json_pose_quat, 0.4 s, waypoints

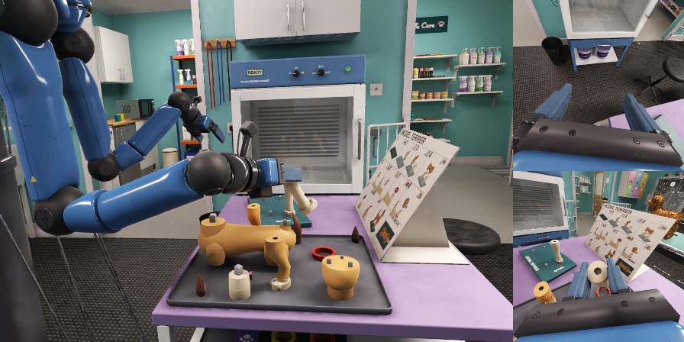R 556 -264 212, 84 49 -22, 54 -80 27, 31. L 491 404 228, 53 55 -65, 72 -69 0, 94. Base. Camera 286 -963 393, 26 94 -22, 96 -28 -4
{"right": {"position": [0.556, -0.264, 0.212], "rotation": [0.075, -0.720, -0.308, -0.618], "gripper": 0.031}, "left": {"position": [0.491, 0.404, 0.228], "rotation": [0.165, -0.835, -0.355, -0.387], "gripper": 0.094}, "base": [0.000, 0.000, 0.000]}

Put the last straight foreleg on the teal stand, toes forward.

{"right": {"position": [0.514, -0.212, 0.216], "rotation": [0.099, -0.688, -0.108, -0.711], "gripper": 0.000}}
